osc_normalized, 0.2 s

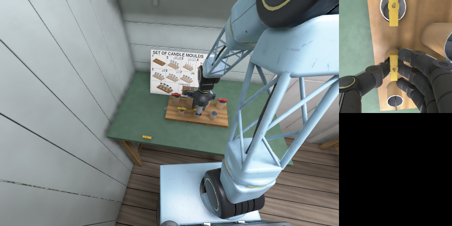R 510 0 76, 8 -3 -100, 96 -27 8, 13, tips 0 -22 176, 30 12 178, 0 14 179, -30 13 178. Base. Camera 12 200 746, 58 -3 -82, -5 -100 0

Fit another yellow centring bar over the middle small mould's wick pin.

[0.000, 0.000, 0.000, 0.000, 0.000, 0.000, 0.81, 0.000, -0.007, 0.000, 0.000, 0.007, 0.000, 0.000, 0.007, 0.000, 0.000, 0.007, 0.000, 0.000, 0.000, 0.000]
